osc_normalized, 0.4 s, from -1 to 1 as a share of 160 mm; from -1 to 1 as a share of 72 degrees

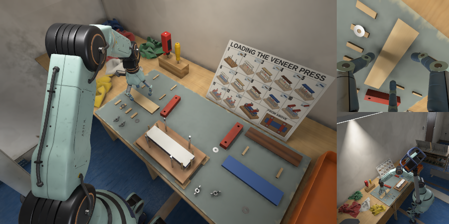R 468 306 63, 0 0 -100, 100 -4 0, 91, tips 0 -53 147, 46 27 146, -46 27 147. Base. Camera 91 -270 741, 43 43 -79, 64 -76 -7

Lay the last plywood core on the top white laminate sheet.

[0.000, 0.008, -0.028, 0.000, 0.000, -0.004, -0.27, 0.000, 0.000, 0.000, 0.000, 0.000, 0.000, 0.000, 0.000, 0.000, 0.000, 0.000, 0.000]
